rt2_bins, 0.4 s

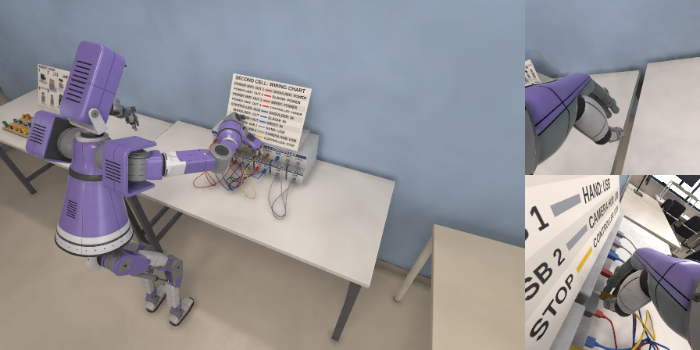R 596 -372 126, 10 -1 -99, -7 -100 1, 7, tips 14 35 124, 24 55 126, 6 57 125, -10 42 56. L 473 309 192, 7 -6 -100, -78 -62 -2, 25, tips 15 -27 125, 23 -67 126, 6 -67 125, -10 -40 66. Base. Camera -441 -940 1113, 64 33 -69, 44 -90 -3

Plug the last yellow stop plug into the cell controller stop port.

0 135 128 128 128 128 128 255 128 128 128 128 128 128 128 128 128 128 128 128 128 128 128 128 128 128 188 128 128 128 128 128 128 128 128 128 128 128 128 128 128 128
